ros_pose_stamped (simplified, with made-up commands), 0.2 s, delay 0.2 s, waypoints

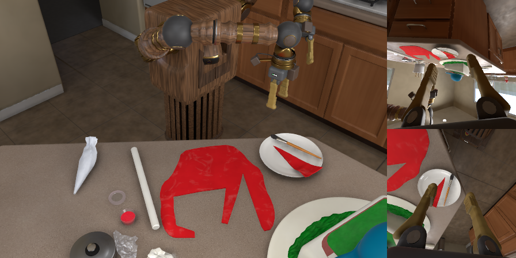R 531 -149 182, 0 0 -100, -12 99 0, 60. L 443 119 176, 45 -58 -68, 58 77 -27, 64. Camera 1001 -973 845, -54 53 -65, 71 71 -1
right_pose: {position: {x: 0.5308, y: -0.1485, z: 0.1823}, orientation: {x: -0.058, y: 0.998, z: 0.002, w: 0.002}}
right_gripper: {position: 0.0603}
left_pose: {position: {x: 0.4426, y: 0.1190, z: 0.1763}, orientation: {x: 0.242, y: 0.885, z: -0.238, w: 0.318}}
left_gripper: {position: 0.0640}

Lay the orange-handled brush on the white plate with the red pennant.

finished: true
